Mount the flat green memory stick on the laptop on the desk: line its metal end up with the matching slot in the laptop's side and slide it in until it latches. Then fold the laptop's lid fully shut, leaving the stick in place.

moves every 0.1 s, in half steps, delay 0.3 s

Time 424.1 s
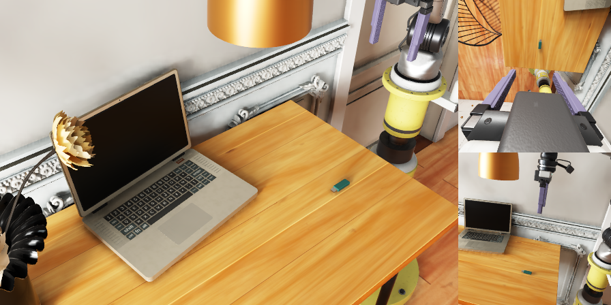C540 R577618473500600500438500579080e616561535

hold
R500518500
R498546500500500500496
R496574500498500502500
R494596501495500507494
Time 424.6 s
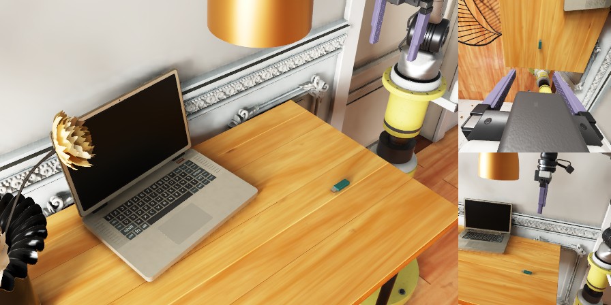C540 R577619473500600500438500579080e616561535

R490606503493500509500
R486608503493500511494
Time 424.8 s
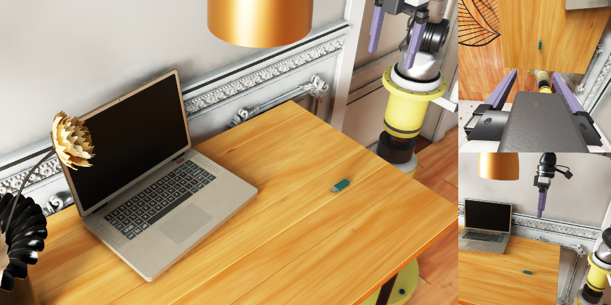C540 R577625473500600500438500579076e616561535

R484608503491500511500
R482608504489500511493
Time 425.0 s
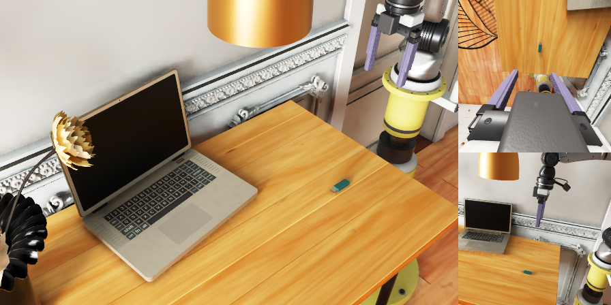C540 R576636473497600498438500579070e616561536

R480606506489500513500
R480606506491500513495
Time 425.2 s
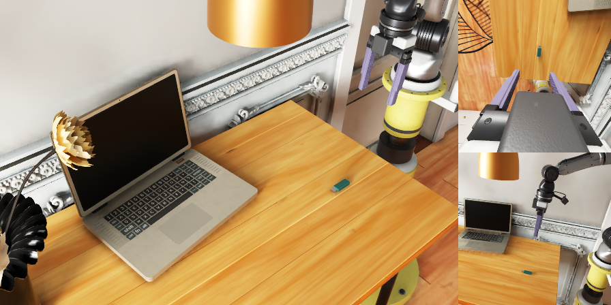C540 R574648474493600495438500579064e616562535

R482606504491500511500
R482606504493500511496
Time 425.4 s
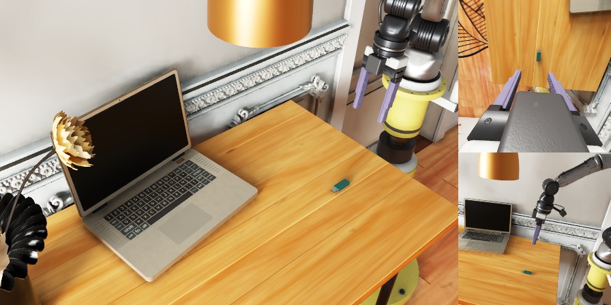C540 R572660474489599491438500579057e615563534

R484606503495500509500
R488606503494500505500
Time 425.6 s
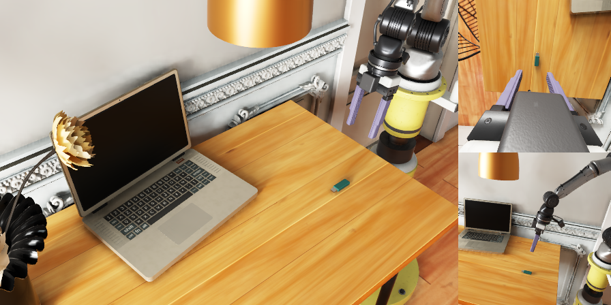C540 R570672475485598488438500579052e613566532

R492592503
R496570500
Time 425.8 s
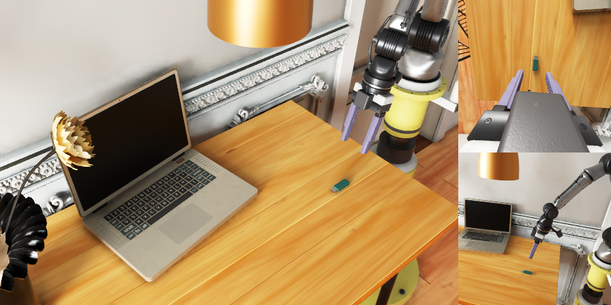C540 R569684476481597486438500579048e610569527

R498544498
R500518500
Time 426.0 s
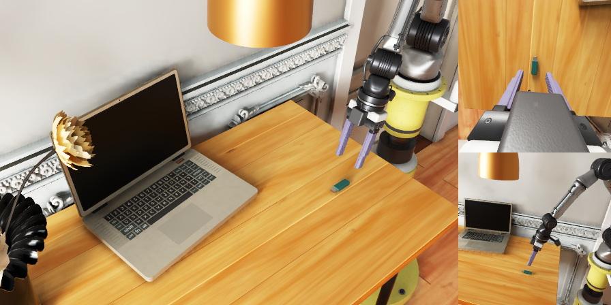C540 R568696476480597484438500579048e605574522

hold
hold
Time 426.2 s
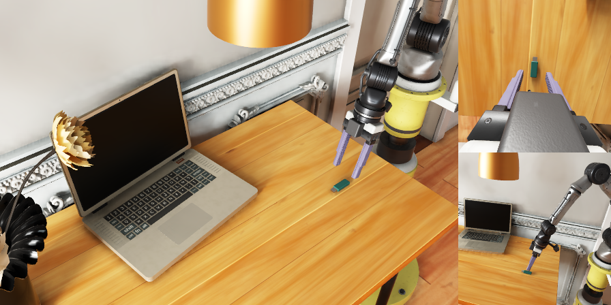C540 R567703476480597484438500579048e602579518

R500502500
R500520498
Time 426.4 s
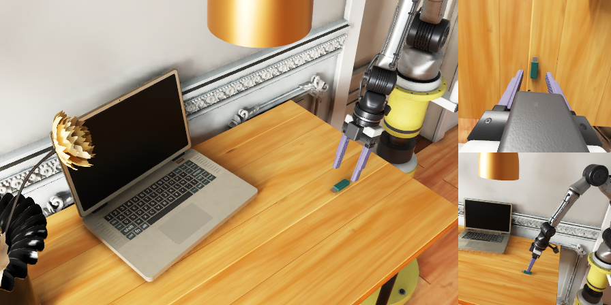C540 R567704476480597484438500579048e601580516

R500536498500500502488
R500540500
R500532500
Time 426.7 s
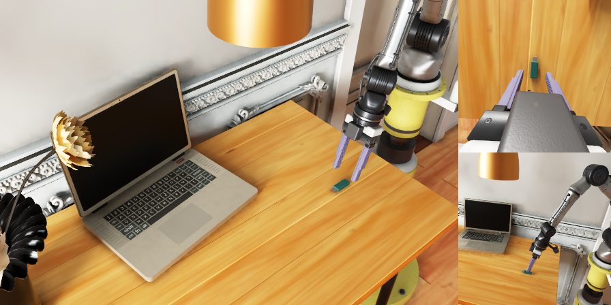C540 R567704476480597484438500579048e601580517

R500518500
hold
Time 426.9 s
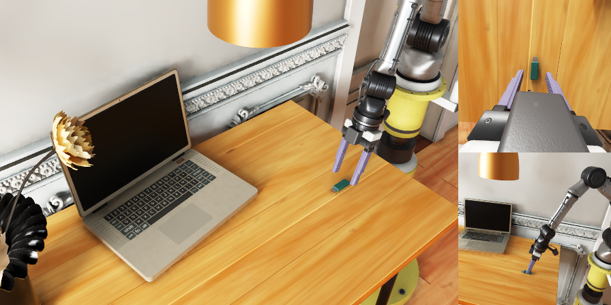C540 R567708476479597484438500579046e601584515

hold
R500500500500498500464
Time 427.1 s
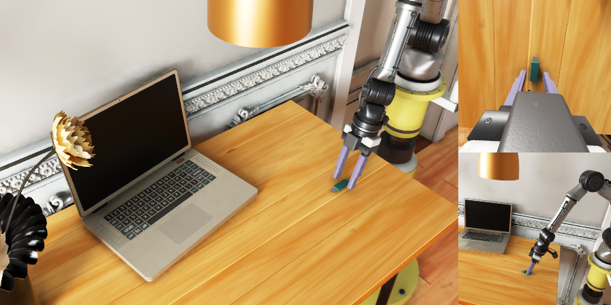C540 R567712476479596484438500579036e600587514

hold
hold
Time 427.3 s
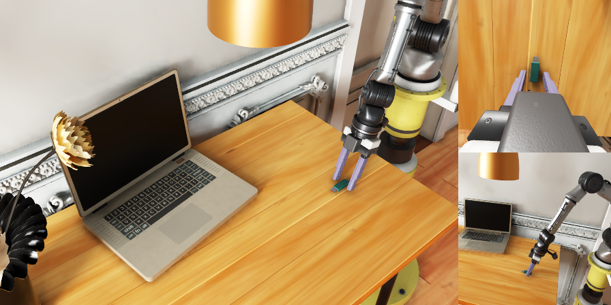C540 R567712476479596484438500579036e600587514

hold
hold
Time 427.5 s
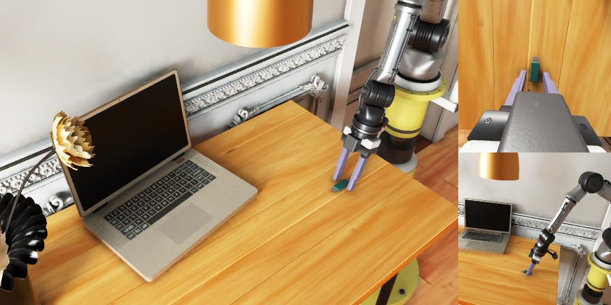C540 R567712476479596484438500578028e600587514

hold
R489480507
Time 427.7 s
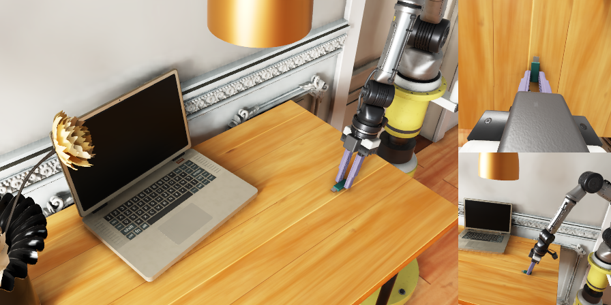C540 R567712476479596484438500578017e600587514

R471462515
R446462529
R423472541502496500500
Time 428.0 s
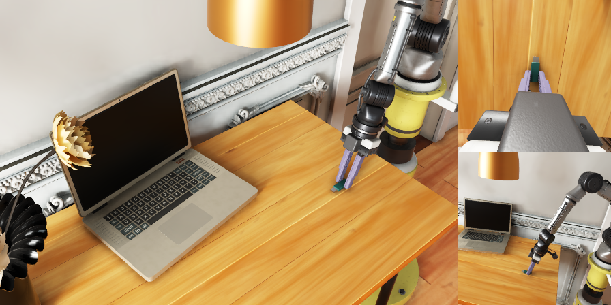C540 R567712476479596484438500578017e600587514

R412484546502492500500
R410492548500490500500
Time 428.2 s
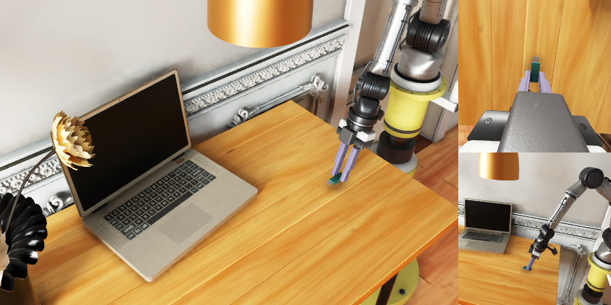C540 R563707478479596483438500578017e598583515

R406498549500490502500
R402504547500488502500
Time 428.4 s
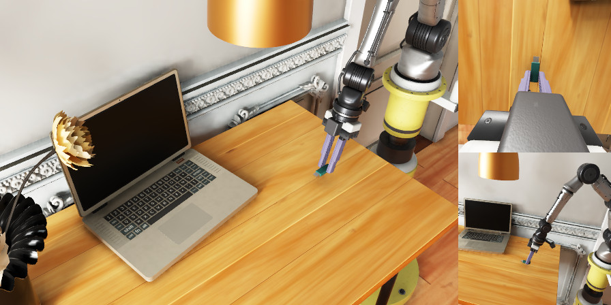C540 R554705483480597484436500577017e593580517

R402510545500488502500
R401514541500490502500
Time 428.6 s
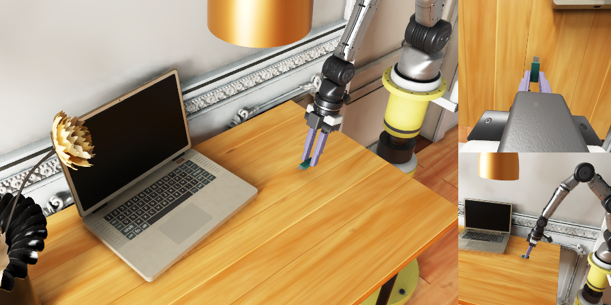C540 R544704488481597483434500575017e586580520

R400518529500492502500
R401520515500494502500
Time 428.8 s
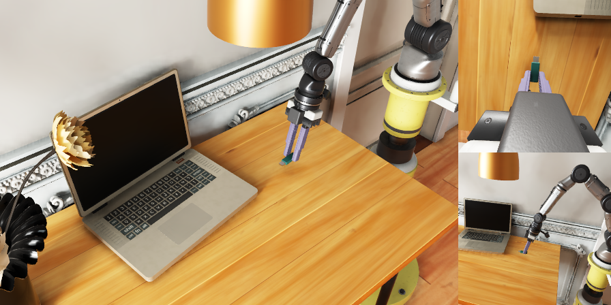C540 R533705493481597482431500572017e580582524

R419518497
R444514483
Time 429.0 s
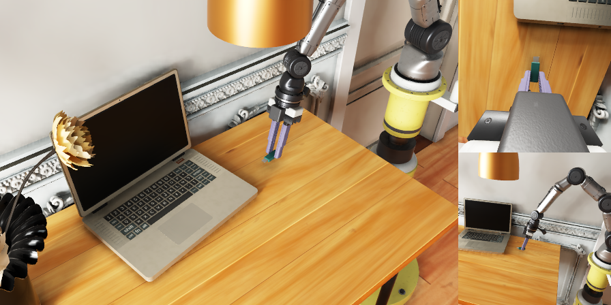C540 R522707498482597481428500570017e574586528

R471508485
hold
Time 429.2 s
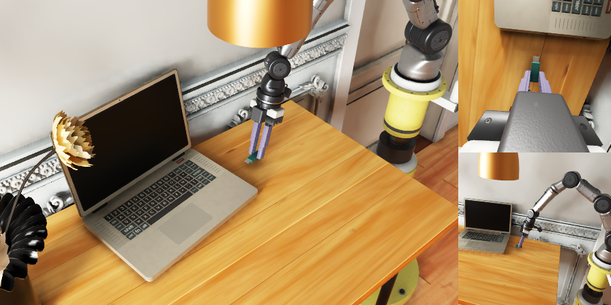C540 R512709499482596481427500568017e567591529

R500500498
hold
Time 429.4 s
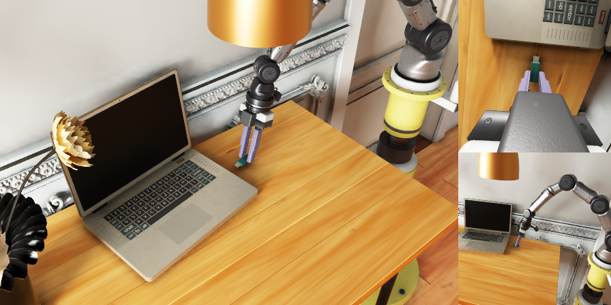C540 R507710497482596481427500568017e563595528

hold
R497502492
R492506483500498500500
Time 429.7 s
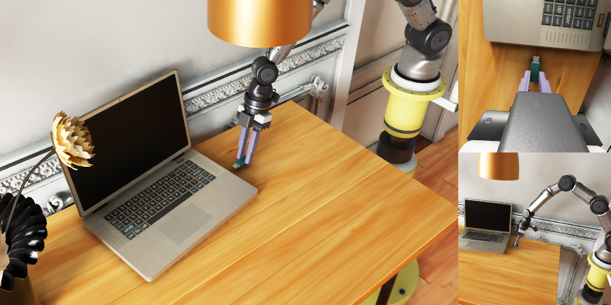C540 R506710496481596481427499568017e563596528

R490504481
R489502487
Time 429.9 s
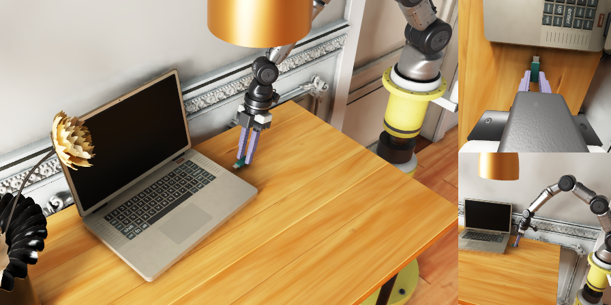C540 R506710496481596481427499568017e563596527

R489500491
R493500493
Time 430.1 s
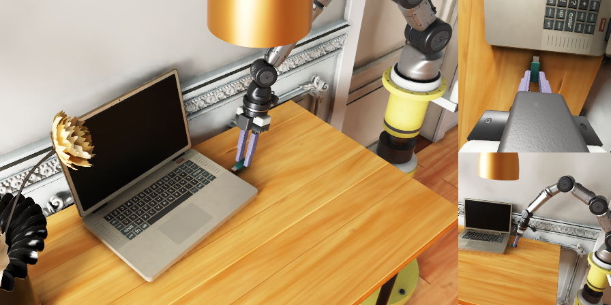C540 R505711494482596481426499567017e562597526

R493500493
R493500495
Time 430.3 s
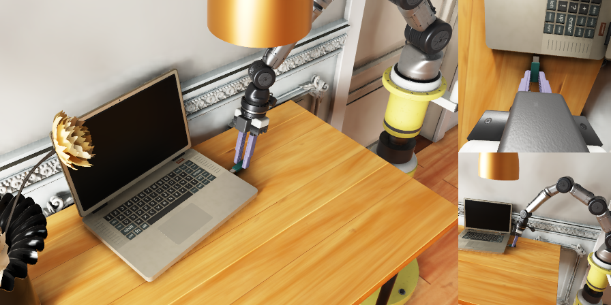C540 R504711493482596481426499568017e562598526

R496498496
hold
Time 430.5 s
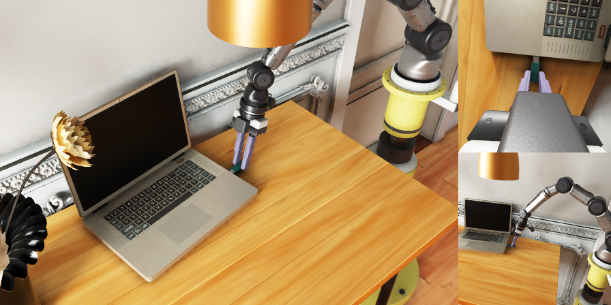C540 R503711492482596481426499567017e561599525

R498500498500500500500
hold
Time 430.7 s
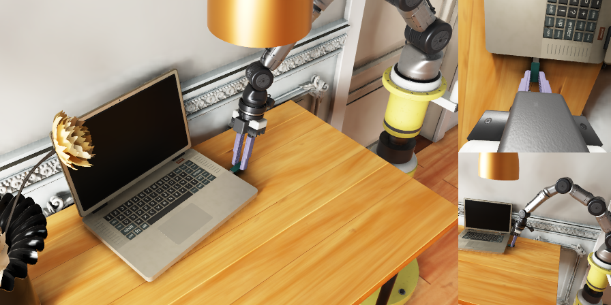C540 R503711491482596481426500567017e561599525

hold
R495500494
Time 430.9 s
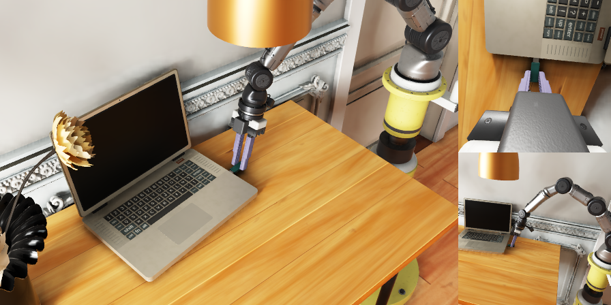C540 R503711491482597481426500568017e561599525

R491500489
R489500487
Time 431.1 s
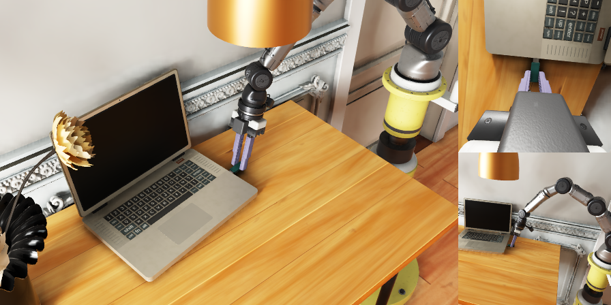C540 R503711491482597481426500567017e561599525

R489500487
R489500489
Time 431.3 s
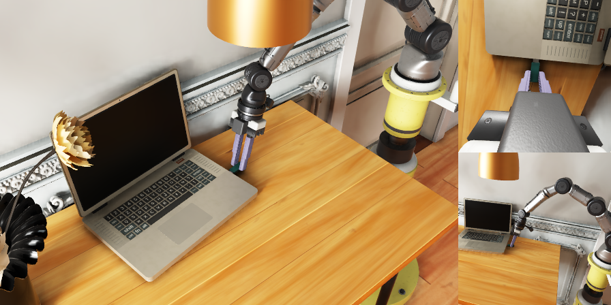C540 R502711491482597481426500568017e561600524

hold
R493500493
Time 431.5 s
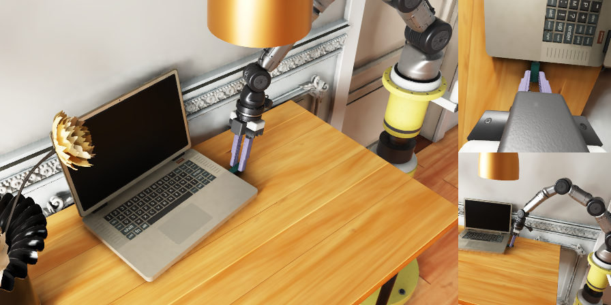C540 R501711490483597481426500568017e560600524

hold
hold
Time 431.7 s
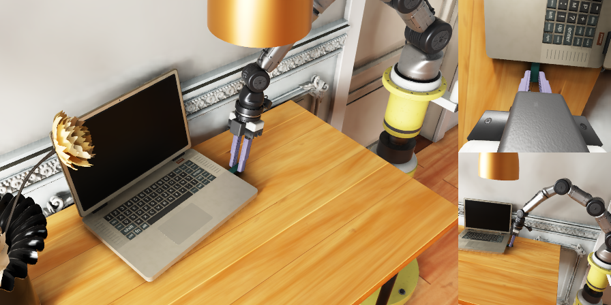C540 R501711490483597482426500568017e560601524

R496500496
R500500500
R502500502
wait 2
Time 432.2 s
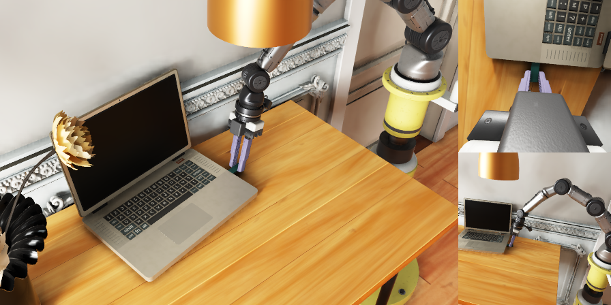C540 R501711490483597481426500568017e560601524

R502500502500500500517
hold
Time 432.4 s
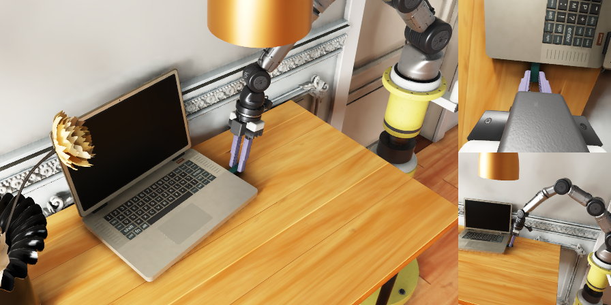C540 R501711490482596481426499567017e560600524

hold
hold
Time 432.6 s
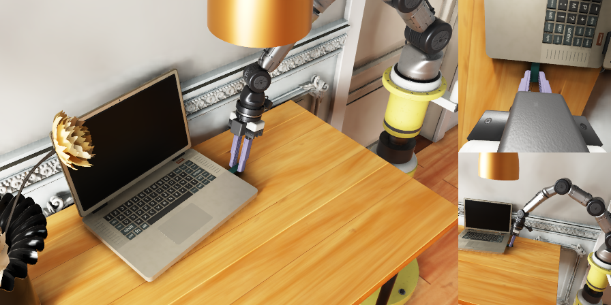C540 R501711490482596481426499567017e560600524

R500490500498502500500
R498466502496506500500
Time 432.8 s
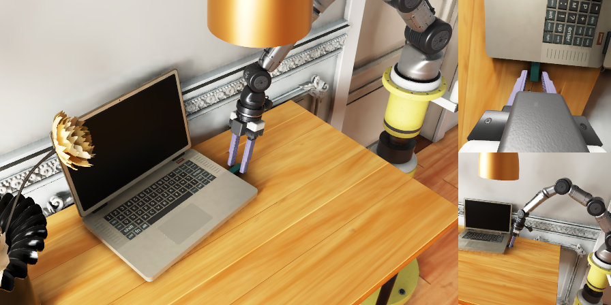C540 R501711490482596481426499567034e561600524

R493442507490514503500
R483424508480530506500
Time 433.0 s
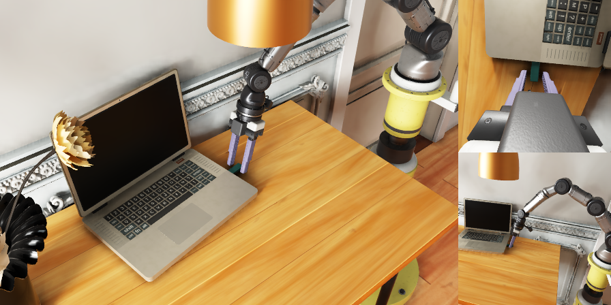C540 R501711490482596481426499567034e561600524

R473414508471542509500
R466414507467544509500
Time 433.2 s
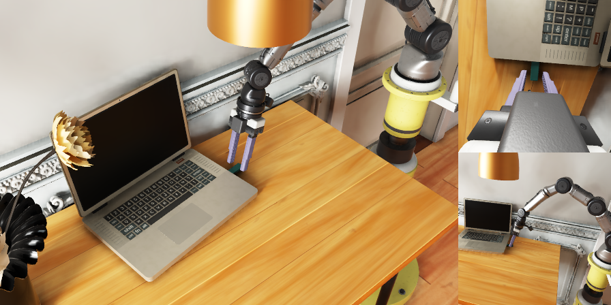C540 R501708490481596480428500569034e562598525

R463420507469546509497
R461426508469546509500
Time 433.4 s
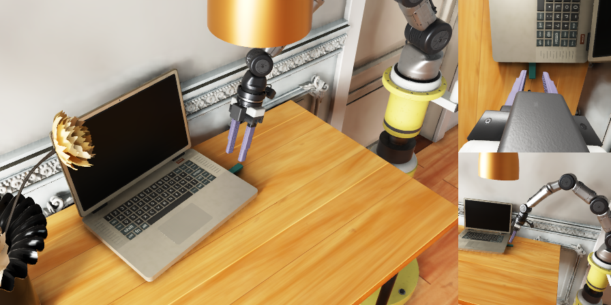C540 R499700491477594475435504576034e565593528

R459428508467546511492
R457432508467546511500
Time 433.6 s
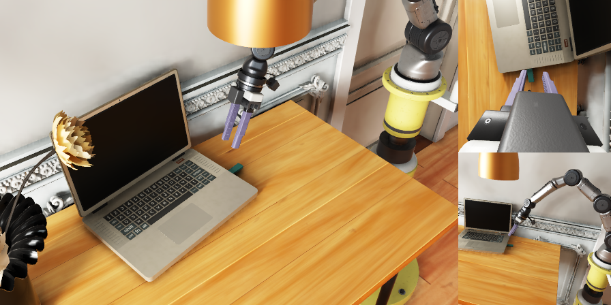C540 R496690492468589468449512585034e568588532

R454436506469546509489
R452438506469546509500
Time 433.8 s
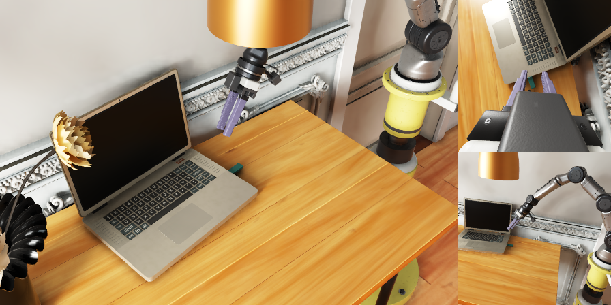C540 R491682492459584464464521591031e571584535

R452438504467546511495
R450440504467546511500
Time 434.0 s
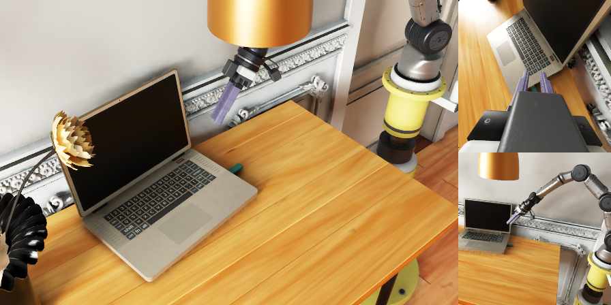C540 R487674493449577462479532593023e574582536

R448442505469546511495
R444444505469546511500
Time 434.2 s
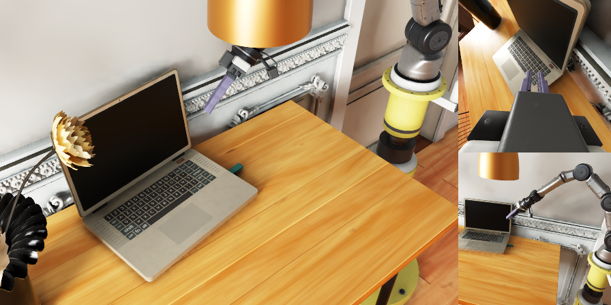C540 R481667494440571463494542590012e576581537

R438448504467546511500
R432452502467546511500
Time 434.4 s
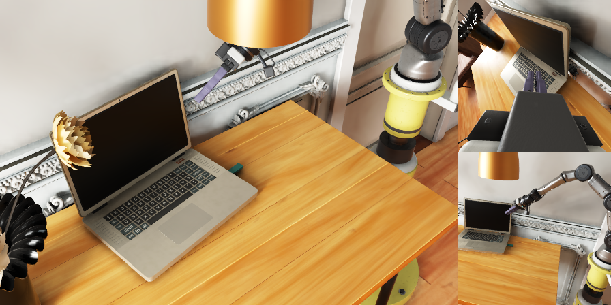C540 R476661495431564466508554584004e577582537

R426458503469544509500
R416466502471542509500
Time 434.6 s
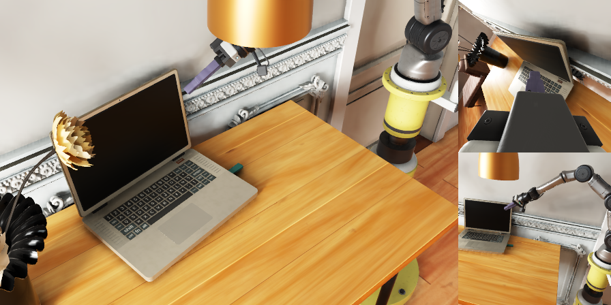C540 R470655495423557471520564575000e578583536

R416482502477534508500
R432500504
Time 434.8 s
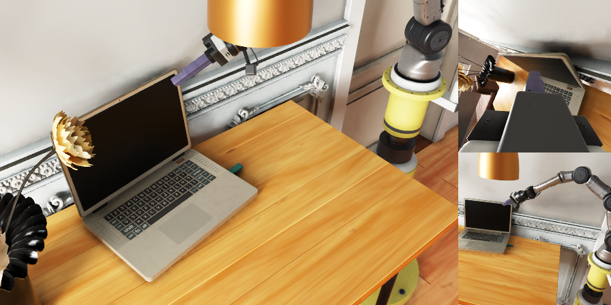C540 R463649496417551479529573561000e575585534

R452510504498504502500
R476506502
